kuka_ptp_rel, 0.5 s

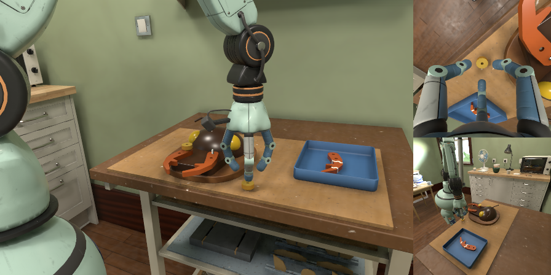R joints 30 21 121 10 30 -63, 335 -204 60, 0 0 -100, 90 43 0, 45, tips 0 -31 147, 26 15 146, -27 15 147. Torso joints 241. Base. Camera -186 -430 331, 80 50 -33, 52 -85 -5

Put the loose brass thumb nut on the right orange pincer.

PTP_REL {A1 -0.28, A2 3.49, A3 0.17, A4 1.13, A5 -3.64, A6 -1.02}
GRIP(45.2)
